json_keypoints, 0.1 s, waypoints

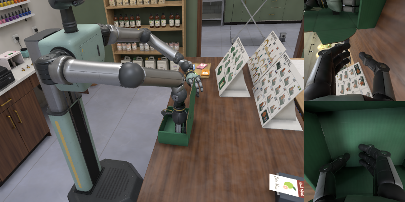R 566 -44 21, 0 0 -100, 0 100 0, 21, tips 0 -20 145, 23 19 146, 0 19 146, -23 19 146. L 637 211 120, 36 -88 -31, -1 34 -94, 21, tips 0 21 145, 23 -19 147, 0 -19 147, -23 -19 147. Base. Camera 707 -989 819, -24 82 -53, 97 23 -8
{"right": {"points": [566.1, -44.2, 140.5, 566.4, -64.8, 20.5, 566.5, -23.8, 20.5], "thumb": [0.0, -20.0, 144.7], "index": [23.0, 18.9, 146.5], "middle": [0.0, 18.7, 146.4], "ring": [-23.0, 18.9, 146.4]}, "left": {"points": [593.8, 316.0, 157.6, 637.3, 217.7, 100.4, 637.5, 203.8, 139.4], "thumb": [0.0, 20.6, 144.7], "index": [23.0, -18.6, 146.5], "middle": [0.0, -18.5, 146.7], "ring": [-23.0, -19.0, 146.6]}, "base": [0.0, 0.0, 0.000]}

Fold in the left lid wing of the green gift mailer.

{"right": {"points": [565.2, -45.3, 130.8, 566.1, -64.3, 10.8, 565.8, -26.5, 10.8], "thumb": [0.0, -16.8, 144.2], "index": [23.0, 16.0, 146.8], "middle": [0.0, 19.6, 146.6], "ring": [-23.0, 18.8, 147.1]}, "left": {"points": [617.1, 293.1, 148.1, 663.8, 191.6, 99.5, 663.9, 180.9, 140.4], "thumb": [0.0, 21.5, 143.8], "index": [23.0, -19.0, 146.5], "middle": [0.0, -18.8, 146.8], "ring": [-23.0, -19.1, 146.6]}, "base": [-0.1, -0.1, 0.000]}
